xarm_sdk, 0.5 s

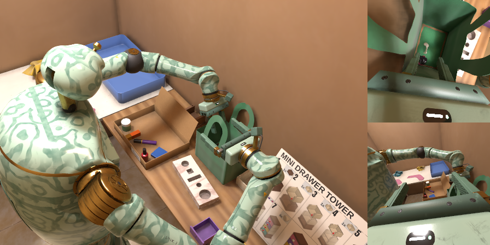R 461 -136 382, -11 99 -7, 99 11 0, 110. L 607 59 151, 4 -47 -88, -99 -17 4, 44. Base. Camera -27 -767 1180, 36 62 -70, 88 -48 2
right.set_servo_cartesian([461.4, -135.7, 382.0, 177.1, -86.1, 98.9])
right.set_gripper_position(850)
left.set_servo_cartesian([606.9, 58.9, 151.3, 177.4, -27.9, -79.2])
left.set_gripper_position(339)
base.move(0.0, 0.0, 0.0)

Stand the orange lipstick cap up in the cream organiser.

right.set_servo_cartesian([461.1, -135.8, 382.1, 177.0, -86.1, 99.1])
left.set_servo_cartesian([552.9, 114.0, 172.6, 164.4, -14.2, -52.4])
left.set_gripper_position(262)
